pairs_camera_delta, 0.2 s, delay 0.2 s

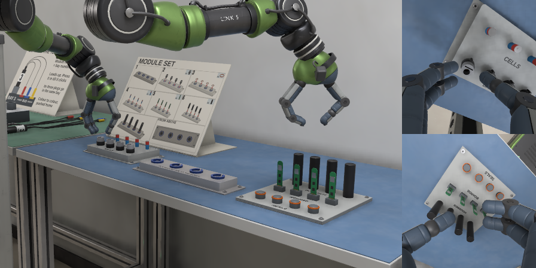R 231 -19 1168, -2 98 20, -100 -1 -4, 32, tips 0 -25 129, 12 24 131, -12 24 131. L -297 -16 1672, -2 98 19, 95 8 -29, 29, tips 0 23 145, 12 -23 147, -12 -23 147. Base. Camera 388, 2 -98 -20

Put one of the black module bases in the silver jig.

R: position x=+0 y=+0 z=+0 grip=+1 thumb thumb_x=+0 thumb_y=+0 thumb_z=+0 index index_x=+0 index_y=+1 index_z=+0 middle middle_x=+0 middle_y=+1 middle_z=+0 | L: position x=+0 y=+8 z=+1 rotation rx=+0.1 ry=+0.0 rz=+0.1 grip=+1 thumb thumb_x=+0 thumb_y=+0 thumb_z=+0 index index_x=+0 index_y=+0 index_z=+0 middle middle_x=+0 middle_y=+0 middle_z=+0 | base forward=+0 left=+0 turn_left=+0.0
